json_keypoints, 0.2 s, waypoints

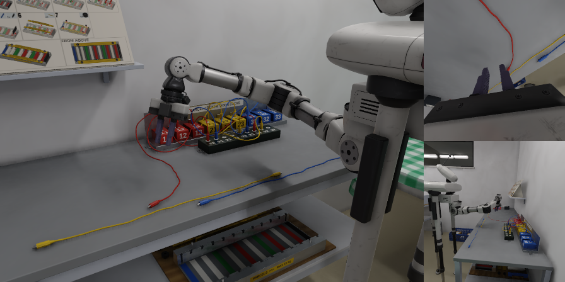R 686 347 142, -10 30 -95, -72 -68 -14, 24. Base. Camera -209 723 511, 79 -49 -36, -52 -85 0
{"arm": {"points": [698.0, 311.1, 255.9, 701.6, 362.1, 145.2, 670.0, 332.4, 139.1]}, "base": [0.0, 0.0, 0.000]}

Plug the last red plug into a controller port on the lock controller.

{"arm": {"points": [667.2, 320.2, 228.2, 662.7, 379.6, 121.7, 628.0, 353.2, 117.5]}}
